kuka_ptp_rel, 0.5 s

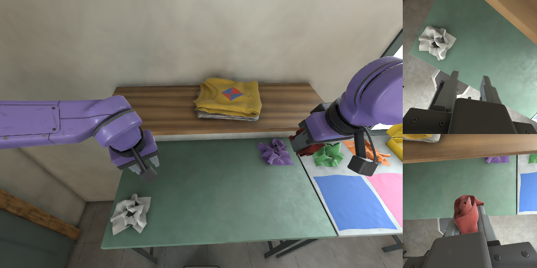R joints 153 74 56 132 -39 -106 79, 400 -250 416, 31 5 -95, 16 -99 0, 25. L joints 148 46 49 133 89 80 -107, 392 151 336, 19 -1 -98, 42 -90 9, 40. Torso joints 839. Base. Head 0 48. Camera 129 0 754, 67 0 -74, 0 -100 0

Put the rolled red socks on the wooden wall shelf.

R: PTP_REL {A1 -5.37, A2 -5.60, A3 -0.35, A4 -14.17, A5 -0.49, A6 5.46, A7 -9.08}
R: GRIP(24.3)
